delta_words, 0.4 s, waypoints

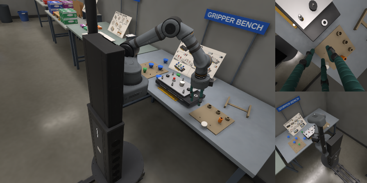R 435 632 805, 23 97 10, 78 -24 58, 49. Base. Camera 748, 5 59 80, 100 -8 0

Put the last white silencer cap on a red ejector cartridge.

R right 27 down 36 near 130 tipaway 1 ccw 20 tipright 8 B500500500
